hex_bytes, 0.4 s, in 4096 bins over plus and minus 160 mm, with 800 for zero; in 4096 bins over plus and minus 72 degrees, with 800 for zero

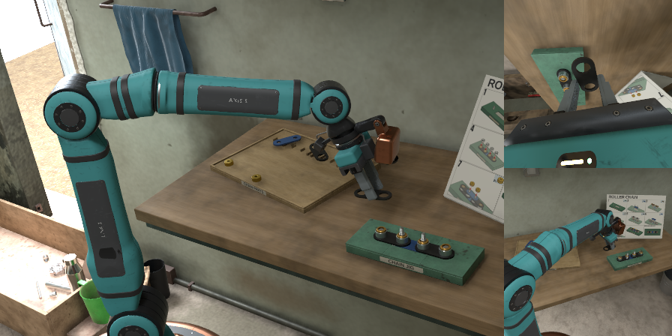R 152 845 1434, 34 93 -16, 43 0 90, 35. Camera 1809, -7 46 88, 99 14 0

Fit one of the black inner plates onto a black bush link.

47E5D399C83A7FD89BC5C
